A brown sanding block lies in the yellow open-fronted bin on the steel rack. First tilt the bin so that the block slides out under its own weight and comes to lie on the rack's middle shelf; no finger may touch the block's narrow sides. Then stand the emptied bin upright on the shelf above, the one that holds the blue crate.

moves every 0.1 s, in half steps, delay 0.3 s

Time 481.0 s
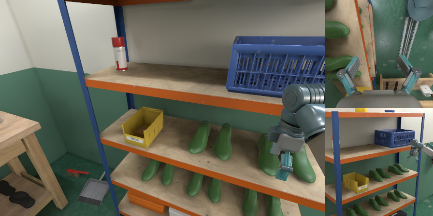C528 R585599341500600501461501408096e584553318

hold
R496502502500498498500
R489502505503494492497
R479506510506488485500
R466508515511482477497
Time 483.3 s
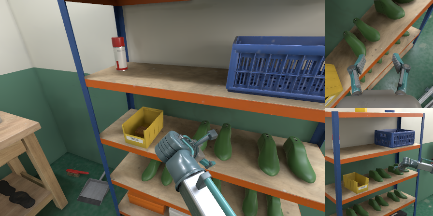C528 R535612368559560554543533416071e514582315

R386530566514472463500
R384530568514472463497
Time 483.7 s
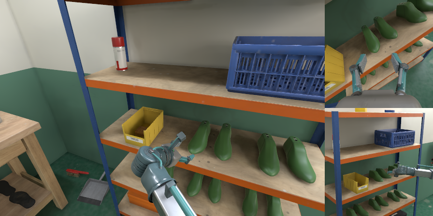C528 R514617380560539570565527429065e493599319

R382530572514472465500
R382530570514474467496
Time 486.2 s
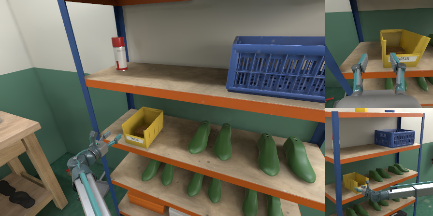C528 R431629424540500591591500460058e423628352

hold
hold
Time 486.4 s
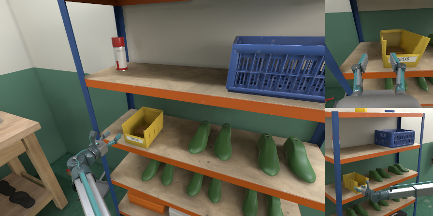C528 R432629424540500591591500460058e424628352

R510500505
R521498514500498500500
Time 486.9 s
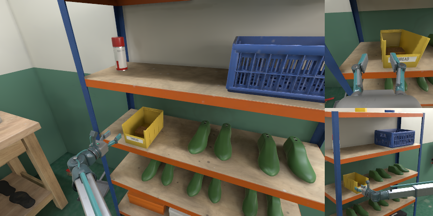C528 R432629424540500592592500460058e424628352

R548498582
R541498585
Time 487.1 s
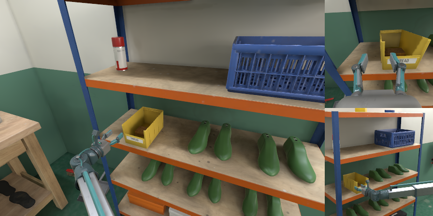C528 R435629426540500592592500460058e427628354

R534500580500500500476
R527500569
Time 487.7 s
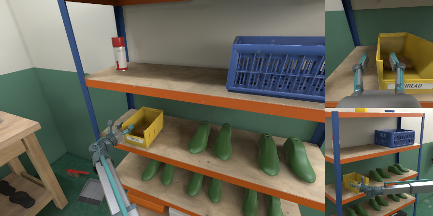C528 R445628445539500592592500461051e436627371

hold
R502500500500500500465
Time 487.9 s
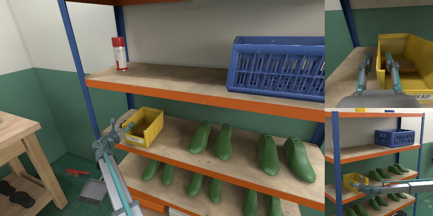C528 R447628450539500592592500461034e437627375

R500500500
hold
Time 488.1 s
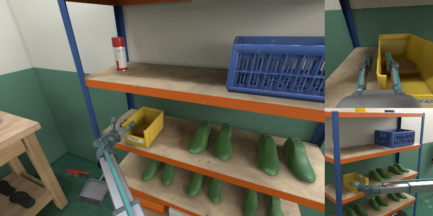C528 R447628451539500592592500461034e438627377

hold
hold
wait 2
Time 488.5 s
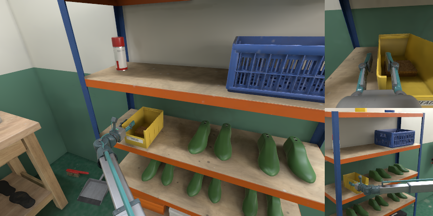C528 R447628451539500592592500461034e438627377

hold
hold
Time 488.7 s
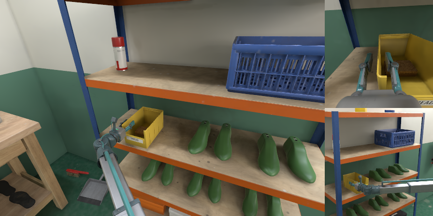C528 R447628451539500592592500461030e438627377

hold
R500500500
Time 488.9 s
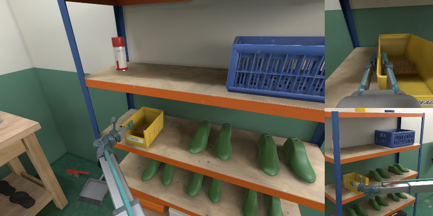C528 R447628451539500592592500461006e438627377

R500490500
R500480500
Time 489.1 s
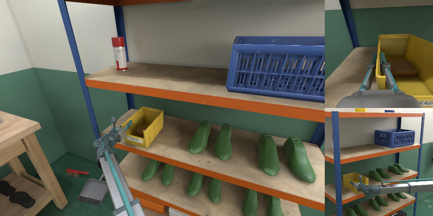C528 R447628451539500592592499461003e438627377

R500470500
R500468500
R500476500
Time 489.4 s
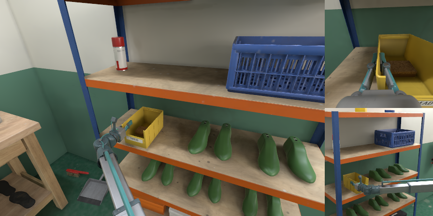C528 R447628451539500592592500461003e438626377

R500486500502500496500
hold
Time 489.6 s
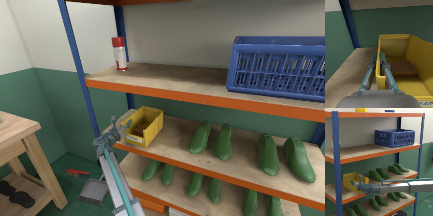C528 R447626451539501592592501461003e438625377

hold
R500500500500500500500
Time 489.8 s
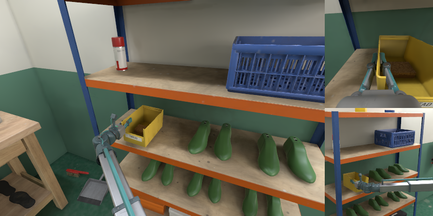C528 R447623451538501592592500462005e438622377

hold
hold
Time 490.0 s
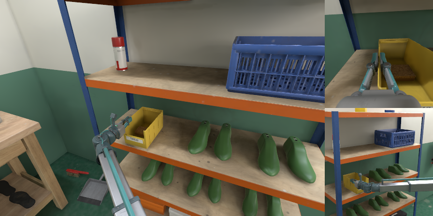C528 R447623451539500592592500461005e438622377

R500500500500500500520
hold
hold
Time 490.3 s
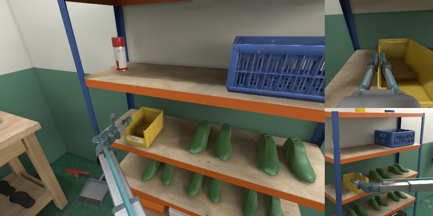C528 R447623451539500592592500461005e438622377

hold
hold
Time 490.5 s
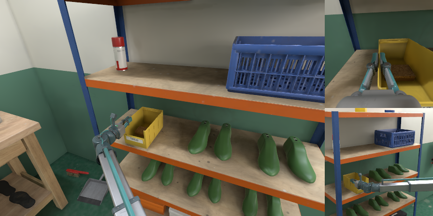C528 R447623451539500592592500461008e438622377

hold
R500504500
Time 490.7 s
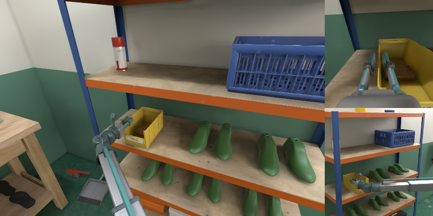C528 R447623451539500592592500461024e438622377

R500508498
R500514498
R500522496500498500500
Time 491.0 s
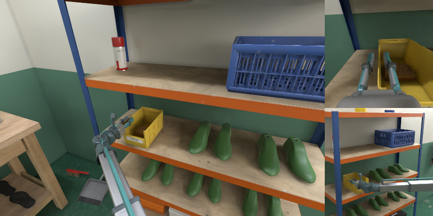C528 R447623451539500592592500461025e438622377

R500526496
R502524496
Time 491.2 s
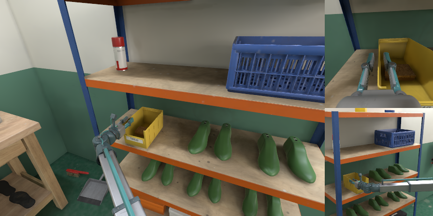C528 R447624451539500592592500461025e438623377

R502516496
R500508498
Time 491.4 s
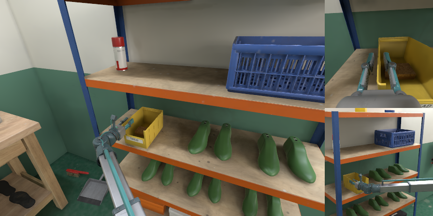C528 R447625451538500592592500462025e438624377

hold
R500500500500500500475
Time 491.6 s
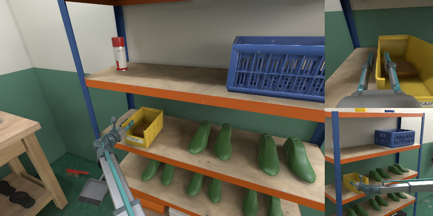C528 R447627450538500593593500462025e438626376

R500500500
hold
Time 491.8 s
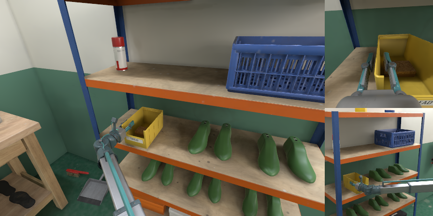C528 R447628450538500593593500462025e438627376

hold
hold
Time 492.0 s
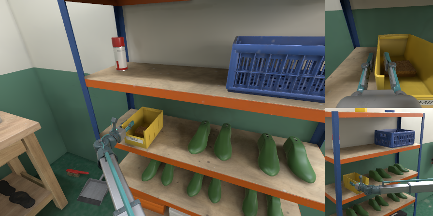C528 R447628450538500593593500462023e438627376

hold
R500498500
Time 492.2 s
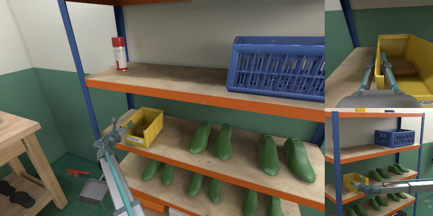C528 R447628450538500593593500462003e438627376

R500490500
R500480500
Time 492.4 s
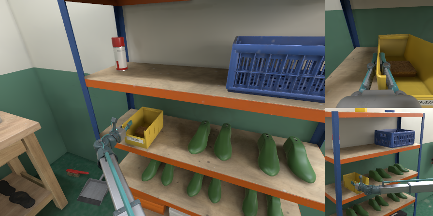C528 R447628450538500593593499462003e438627376

R500470500
R500466500
R500474500
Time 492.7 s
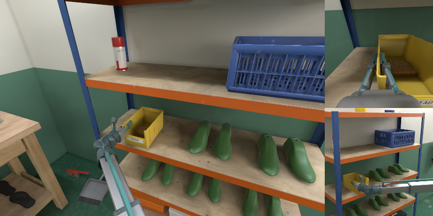C528 R447628450538500593593499462003e438627376

hold
hold
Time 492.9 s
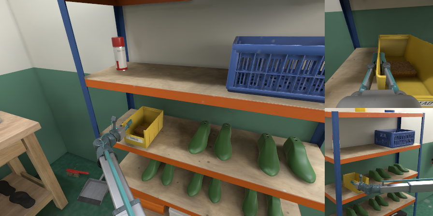C528 R447626450538501593593501462003e438625376

R500496500502500496500
hold
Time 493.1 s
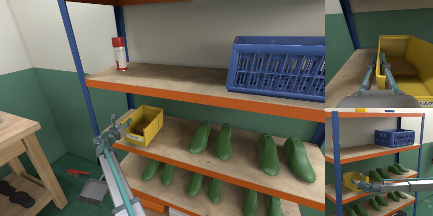C528 R447623450538501593593501462003e438622376

hold
hold
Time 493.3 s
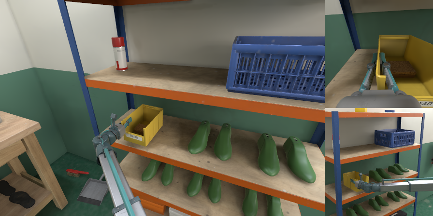C528 R447623450538501593593501462003e438622376

hold
hold
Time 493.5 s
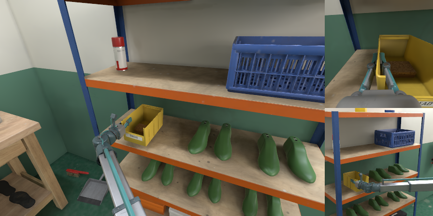C528 R447623450538500593593500462003e438622376

R502496498
hold
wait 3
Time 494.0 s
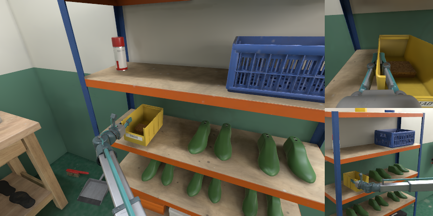C528 R447622450538500593593500462003e438622376

R502492498502500502500
R504486496505500509500
R509476495510500517500
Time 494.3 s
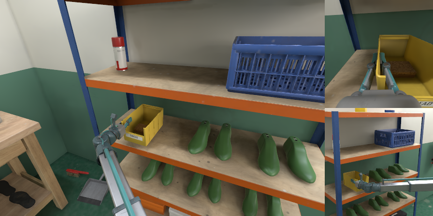C528 R447622450538500593593500462003e438622376

R513468495513500528500
R519462494516500534500
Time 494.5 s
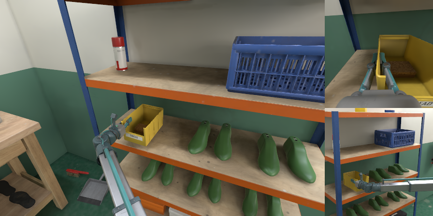C528 R448622450538500593593502462003e439622376

R523460492518502538500
R527460491520502538500
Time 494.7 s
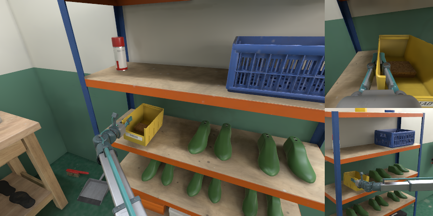C528 R448620450538500593592509462003e439620375

R527462489520502540500
R531466489520500540500
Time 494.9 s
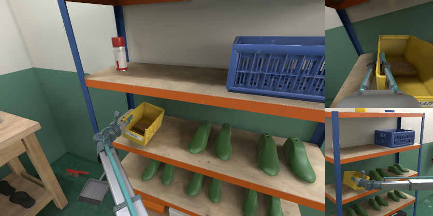C528 R450617449538500593591521463003e440618375

R532470487520500540500
R536476488520502540500
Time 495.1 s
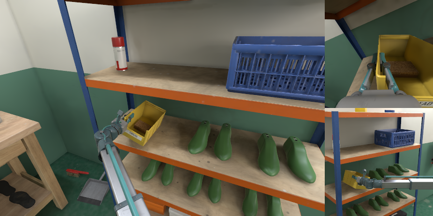C528 R452614449538500592587534464003e442615374

R536480488520502540500
R539482488520502542500
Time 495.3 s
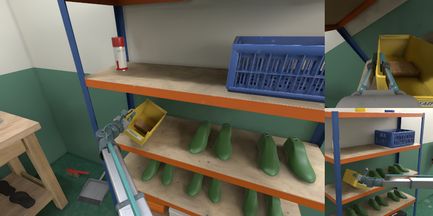C528 R455611448538500592581547466003e444612373

R540486486520500542500
R542488486520500542500
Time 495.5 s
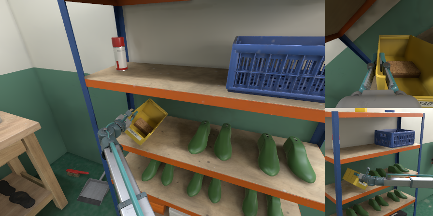C528 R458609447539499592575559469003e447611372

R542492484520500542500
R540494484520502542500
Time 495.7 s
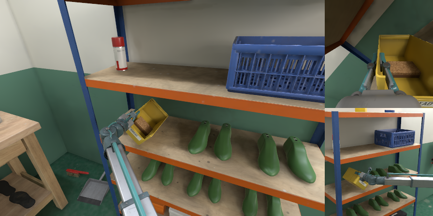C528 R461608446539499592566570472003e450610371

R540496484520502542500
R540500486520502542500
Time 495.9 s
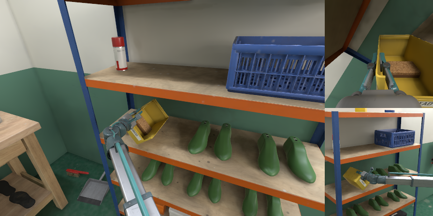C528 R466607444539499592553582478003e455608369

R540502486520500542500
R540504486520500542500
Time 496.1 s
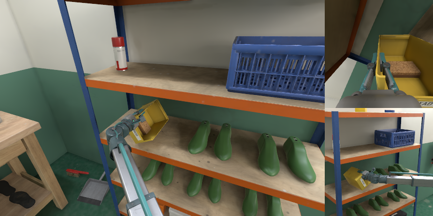C528 R468607443539499592545587481003e456608368

R536506486520500542500
R534508487520502542500
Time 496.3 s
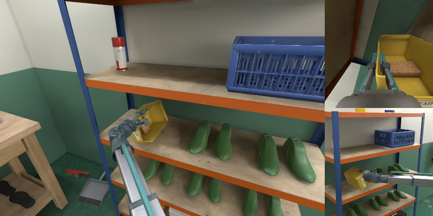C528 R472607442540500592533593486003e459608367

R531510489519502544500
R525512491519500544500
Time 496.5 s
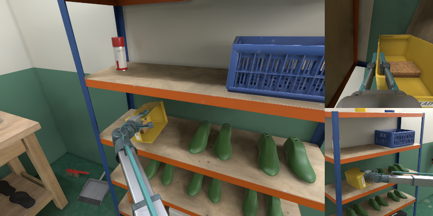C528 R475607441539500592521597491003e462609366

R513514495519500544500
R487516505520500542500
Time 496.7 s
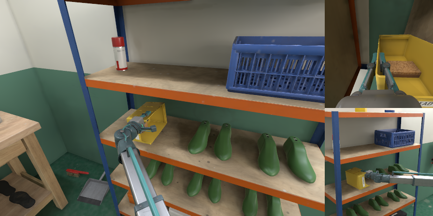C528 R478608440540500592508600497003e465609365

R460516518521500545500
R433518529521500545500
